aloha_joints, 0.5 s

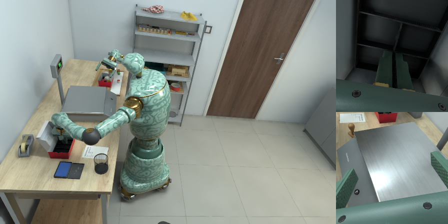R joints 40 56 3 125 -91 93 -76, 432 -209 261, 18 89 -42, 95 -6 30, 110. L joints 97 64 -94 100 -121 95 -73, 510 359 20, 0 -4 -100, 99 16 0, 3. Torso joints 221. Base. Camera -100 1343 1157, -1 -80 -60, -98 -10 15
[1.688, 1.126, -1.640, 1.747, -2.117, 1.651, -1.280, 0.02, 0.694, 0.971, 0.061, 2.175, -1.597, 1.624, -1.328, 1.00, 0.221, 0.000, 0.000, 0.000]

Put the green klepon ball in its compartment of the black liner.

[1.765, 1.136, -1.630, 1.763, -2.112, 1.748, -1.319, 0.11, 0.556, 1.317, 0.199, 1.957, -1.581, 1.906, -1.656, 0.85, 0.222, 0.000, 0.000, 0.000]
